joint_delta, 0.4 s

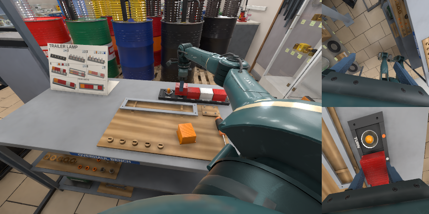R joints 85 55 -85 39 -93 88 -58, 523 -578 77, -1 0 -100, 66 -75 0, 57. L joints 143 61 -114 92 117 -112 31, 401 361 356, 0 -1 -100, 0 -100 1, 110. Torso joints 299. Base. Head -40 40. Camera 94 -55 476, 58 -49 -65, -64 -77 0

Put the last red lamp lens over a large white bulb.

R484497501496503483499490 B500500500 E500500
